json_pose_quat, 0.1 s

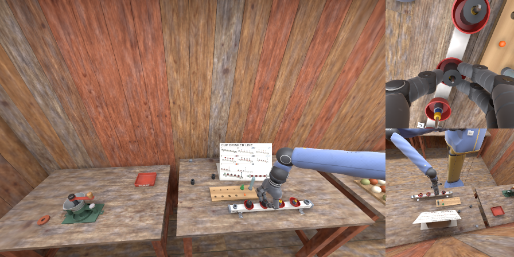R 493 -573 99, 2 -3 -100, 100 5 1, 20, tips 0 -20 177, 15 22 178, -15 22 178. Base. Camera 142 -31 884, 85 -20 -50, -23 -97 -1
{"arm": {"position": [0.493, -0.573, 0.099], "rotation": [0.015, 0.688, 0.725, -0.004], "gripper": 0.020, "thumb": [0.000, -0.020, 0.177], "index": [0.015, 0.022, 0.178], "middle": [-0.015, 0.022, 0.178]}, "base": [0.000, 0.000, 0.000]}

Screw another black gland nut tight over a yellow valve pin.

{"arm": {"position": [0.493, -0.571, 0.099], "rotation": [0.013, 0.821, 0.571, -0.008], "gripper": 0.005, "thumb": [0.000, -0.008, 0.172], "index": [0.015, 0.014, 0.175], "middle": [-0.015, 0.011, 0.174]}}
